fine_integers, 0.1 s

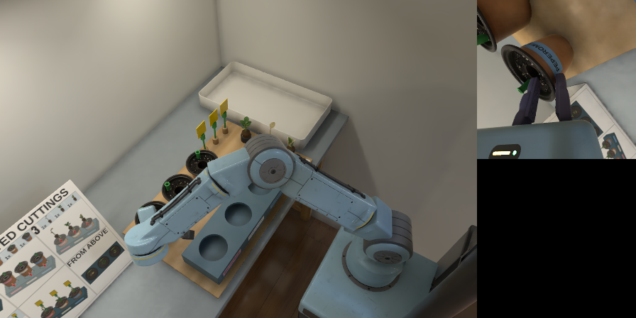R 593 309 889, 43 -38 -82, -64 52 -57, 24. Base. Camera 114 556 1797, 37 -50 -78, -83 -55 -4
59256,30909,88890,-11913,25221,-8021,2433,0,0,0

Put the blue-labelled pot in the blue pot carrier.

59223,31049,88992,-11914,25215,-8023,2433,1,-1,0
